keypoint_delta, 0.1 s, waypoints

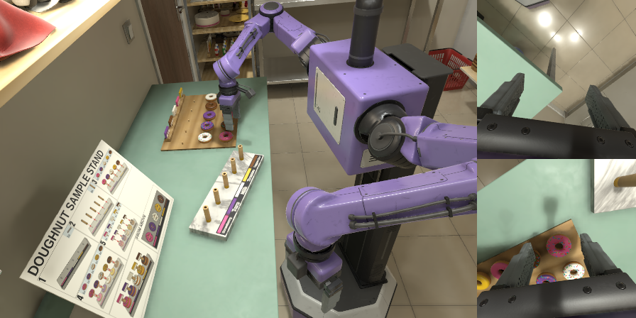R -88 680 1014, 0 100 -1, -32 -1 -95, 70. L 82 609 321, 0 100 0, 51 0 -86, 94. Base. Camera 780, -6 65 76, 100 10 0

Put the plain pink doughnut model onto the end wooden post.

R489520569467499507537501497 L501501501499500500500499500 B500500501
